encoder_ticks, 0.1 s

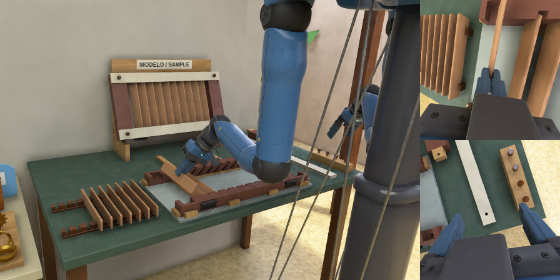R joints 38 -7 128 19 -95 -32, 419 -389 181, 52 0 -85, 0 -100 0, 94. L joints -2 -8 108 -32 -84 3, 449 320 84, 28 52 -81, 11 -85 -51, 6. Torso joints 776. Base. Camera -603 728 558, 86 -42 -30, -43 -90 5
2479,1964,3502,2261,972,1682,94,2023,1961,3278,1682,1093,2081,6,776,0,0,2048

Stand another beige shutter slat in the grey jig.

2479,1965,3501,2262,972,1681,94,1895,1994,3227,1610,1027,2180,0,776,0,0,2048
